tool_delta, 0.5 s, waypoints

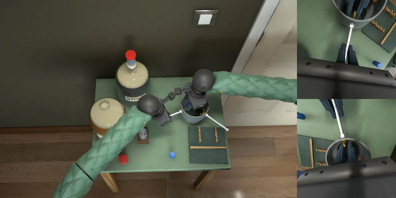R 172 1195 554, -19 98 -8, -36 1 93, 10. L 86 1212 516, 42 89 17, 37 0 -93, 8. Base. Camera 1297, 0 90 44, 100 0 0

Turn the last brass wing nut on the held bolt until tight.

R501510494500500500499 L500500500500500500492 B500500500
